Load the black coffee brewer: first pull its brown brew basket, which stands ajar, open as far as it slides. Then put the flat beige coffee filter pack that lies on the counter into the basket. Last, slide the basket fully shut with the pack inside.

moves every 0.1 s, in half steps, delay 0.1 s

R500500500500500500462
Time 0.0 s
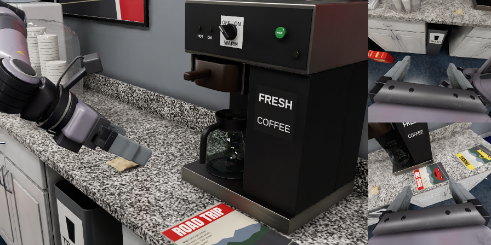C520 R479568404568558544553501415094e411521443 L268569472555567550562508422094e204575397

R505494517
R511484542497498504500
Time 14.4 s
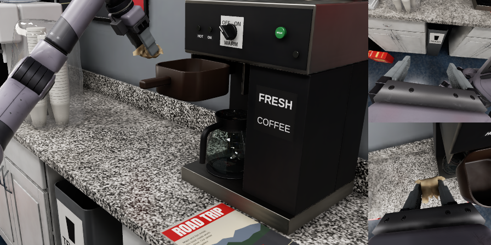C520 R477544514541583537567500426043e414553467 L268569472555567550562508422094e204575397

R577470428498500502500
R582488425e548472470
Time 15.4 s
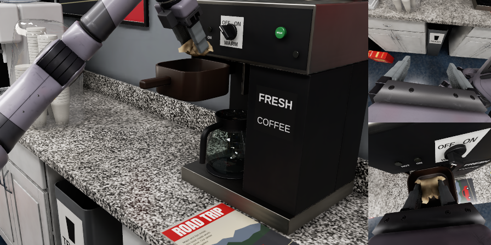C520 R506539486539585536567501426043e435542454 L268569472555567550562508422094e204575397

hold
hold
hold
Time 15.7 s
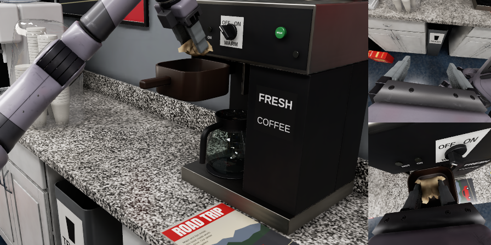C520 R506539487539585536567500426043e435542454 L268569472555567550562508422094e204575397

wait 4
R500518500498500500500
R500538500498500502500
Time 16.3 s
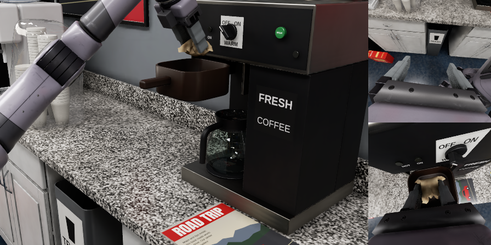C520 R506539487539585536567500426043e435542454 L268569472555567550562508422094e204575397

R500558502e475530530
R500568500497500504500e467524529
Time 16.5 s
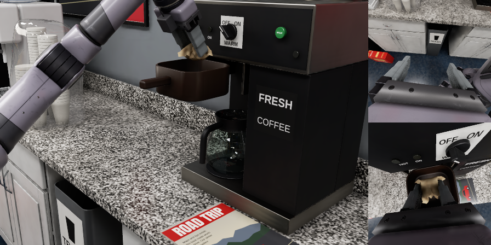C520 R506543487539585535567500426043e434545456 L268569472555567550562508422094e204575397

R498568500495500503500e469532527
R498562500
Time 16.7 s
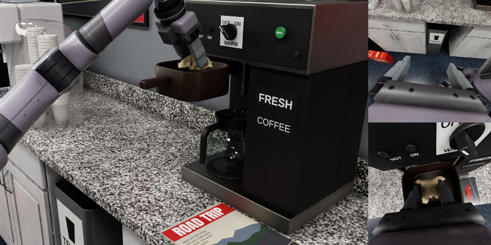C520 R506550487538586535567501426043e430548460 L268569472555567550562508422094e204575397

R500548500
R500532500500500500537
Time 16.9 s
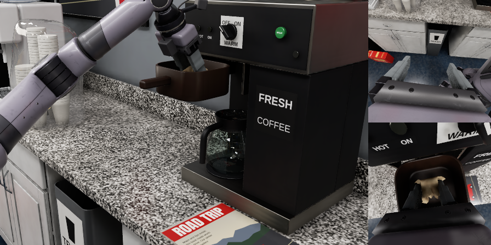C520 R506557486537586534567500426043e428551462 L268569472555567550562508422094e204575397

R500516500
hold
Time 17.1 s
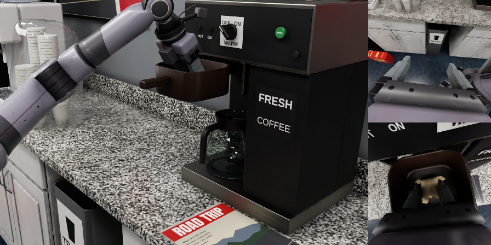C520 R506561486537586534567500426043e427554464 L268569472555567550562508422094e204575397

R500502500
hold
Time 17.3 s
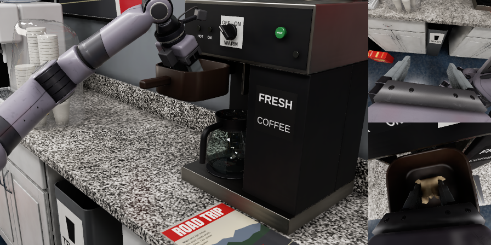C520 R506561486538586534567500426049e427554464 L268569472555567550562508422094e204575397

hold
hold
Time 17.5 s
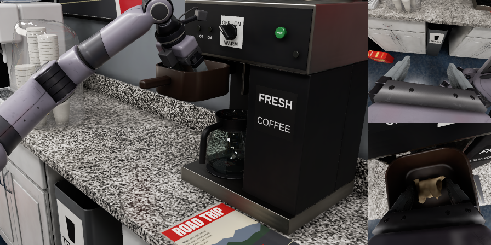C520 R506561486537586534567500426080e427555464 L268569472555567550562508422094e204575397

hold
R496470497502500498500
R493440493505500495476
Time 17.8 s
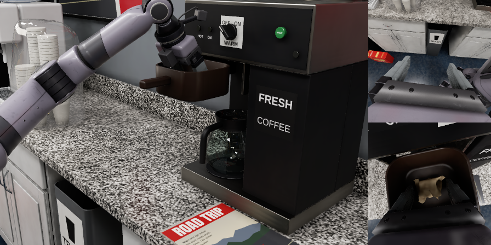C520 R506561486537586534567500426080e427555464 L268569472555567550562508422094e204575397

R479416480508500491500
R465410468510500488500e462448487
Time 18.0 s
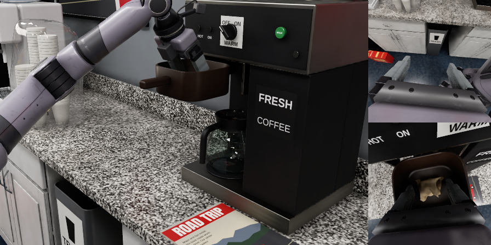C520 R505556486539585535567500426080e427551463 L268569472555567550562508422094e204575397

R446434450513500484500e425460499
R430470435513500484500e403480510
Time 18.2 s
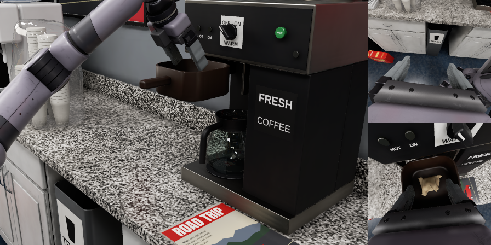C520 R502546483542582538567500426080e423546461 L268569472555567550562508422094e204575397

R426510435513500486500
R435538442510502490500
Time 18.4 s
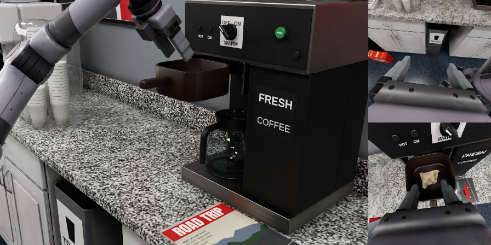C520 R495542476547577543567500426056e413543462 L268569472555567550562508422094e204575397

R458560462505502495500
R479570480500500498500
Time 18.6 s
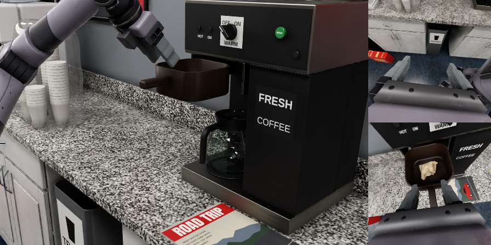C520 R487545470551573546567500426056e404546464 L268569472555567550562508422094e204575397

R491570492
R496556497
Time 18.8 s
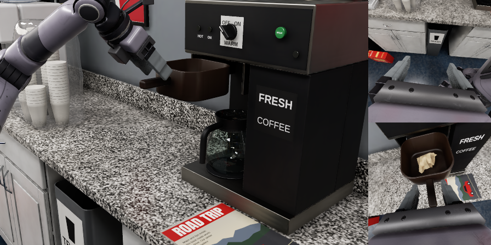C520 R485552467552572547567500426056e401550466 L268569472555567550562508422094e204575397

R498532498
hold
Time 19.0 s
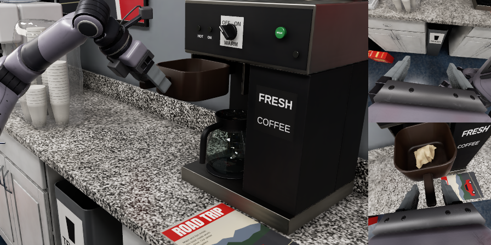C520 R484559467552572547567500426056e399554468 L268569472555567550562508422094e204575397

hold
R500500500500500500460
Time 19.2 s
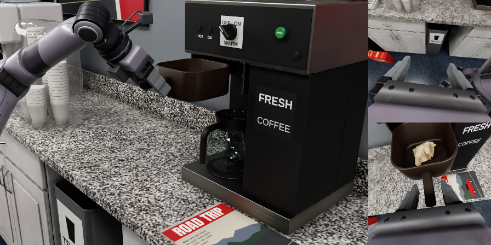C520 R484560467552572547567500426056e399555468 L268569472555567550562508422094e204575397

R500500500500500500460
R500500500500500500460
hold
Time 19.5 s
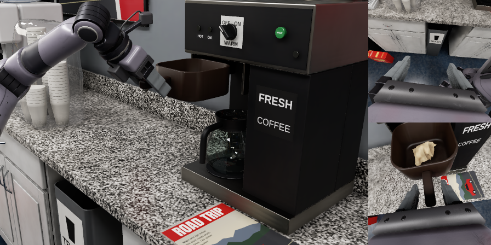C520 R484560467552572547567500426056e399555468 L268569472555567550562508422094e204575397

R500500500500500500461
hold
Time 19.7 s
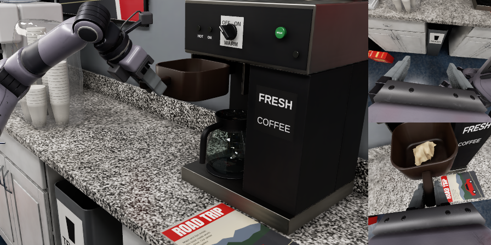C520 R484560467552572547567500426026e399555468 L268569472555567550562508422094e204575397

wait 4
R519500518
R538500537
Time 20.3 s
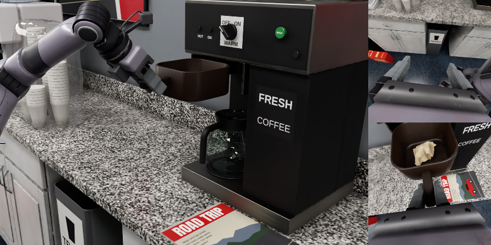C520 R484560467552572547567500426026e399555468 L268569472555567550562508422094e204575397

R558500555
R568498562
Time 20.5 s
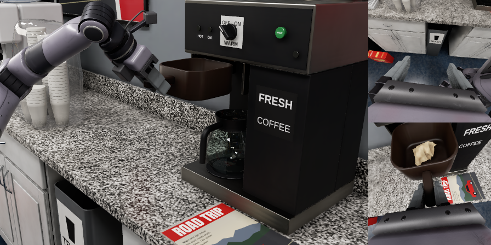C520 R488560470552572547567500426026e402555468 L268569471555567550562508422094e204575397

R574498567
R571498569
